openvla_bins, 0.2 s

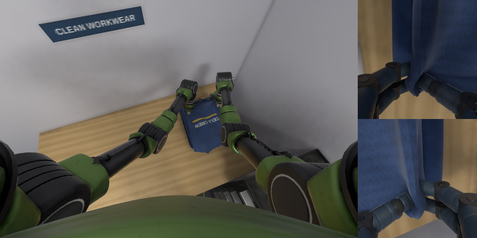R 241 -124 987, -11 12 99, -27 -96 9, 0, tips 0 -8 141, 12 8 144, -12 9 144. L 49 -74 959, -11 12 99, 26 96 -9, 0, tips 0 5 140, 12 -8 145, -12 -9 146. Base. Head 0 62. Camera 922, 0 -47 -89

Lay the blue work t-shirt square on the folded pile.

126 126 129 126 128 129 0 128 128 128 128 128 128 128 128 128 126 126 129 126 128 128 0 128 128 128 128 128 128 128 128 128 128 128 128 128 128
